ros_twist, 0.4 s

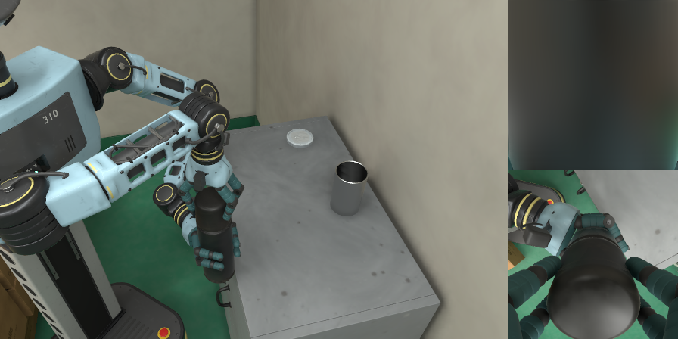R 440 124 257, 0 0 -100, 97 22 0, 52, tips 21 -34 130, 19 34 131, -19 38 131, -19 -38 131. L 478 111 122, 96 -27 -1, -27 -96 0, 32, tips 19 24 128, 19 -24 129, -19 -25 129, -19 24 129. Camera 819 -330 913, -38 62 -69, 85 52 0

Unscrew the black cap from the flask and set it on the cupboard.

right_twist: {linear: {x: 0.000, y: -0.001, z: 0.000}, angular: {x: 0.02, y: 0.01, z: 2.00}}
right_gripper: {position: 0.037}
right_thumb: {thumb_x: 0.000, thumb_y: 0.000, thumb_z: 0.000}
right_index: {index_x: 0.000, index_y: 0.000, index_z: 0.000}
right_middle: {middle_x: 0.003, middle_y: 0.000, middle_z: 0.000}
right_ring: {ring_x: 0.000, ring_y: 0.000, ring_z: 0.000}
left_twist: {linear: {x: -0.004, y: -0.011, z: 0.001}, angular: {x: 0.00, y: 0.00, z: -0.30}}
left_gripper: {position: 0.017}
left_thumb: {thumb_x: 0.000, thumb_y: 0.000, thumb_z: 0.000}
left_index: {index_x: 0.000, index_y: 0.000, index_z: 0.000}
left_middle: {middle_x: 0.000, middle_y: 0.000, middle_z: 0.000}
left_ring: {ring_x: 0.000, ring_y: 0.000, ring_z: 0.000}
